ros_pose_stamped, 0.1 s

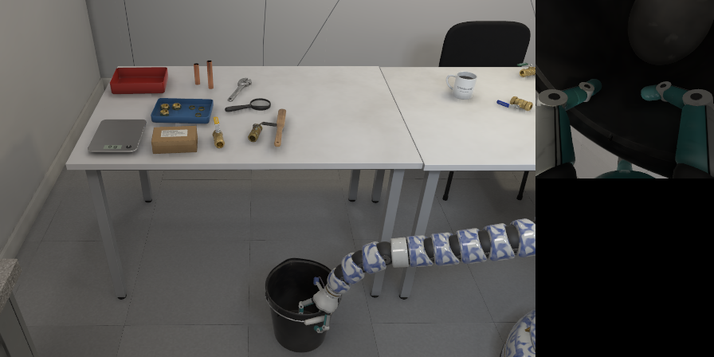R 970 -172 206, 42 9 -91, -90 19 -39, 59, tips 0 -45 146, 29 17 135, -29 17 135. Camera 1157 1037 1709, -2 -81 -58, -100 2 1
pose: {position: {x: 0.9698, y: -0.1719, z: 0.2057}, orientation: {x: -0.628, y: 0.747, z: -0.103, w: 0.191}}
gripper: {position: 0.0587}
thumb: {thumb_x: 0.0000, thumb_y: -0.0453, thumb_z: 0.1457}
index: {index_x: 0.0291, index_y: 0.0165, index_z: 0.1347}
middle: {middle_x: -0.0289, middle_y: 0.0165, middle_z: 0.1347}

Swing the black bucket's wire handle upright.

pose: {position: {x: 0.9701, y: -0.1733, z: 0.2054}, orientation: {x: -0.628, y: 0.747, z: -0.103, w: 0.191}}
gripper: {position: 0.0493}
thumb: {thumb_x: 0.0000, thumb_y: -0.0333, thumb_z: 0.1347}
index: {index_x: 0.0273, index_y: 0.0161, index_z: 0.1328}
middle: {middle_x: -0.0273, middle_y: 0.0161, middle_z: 0.1328}
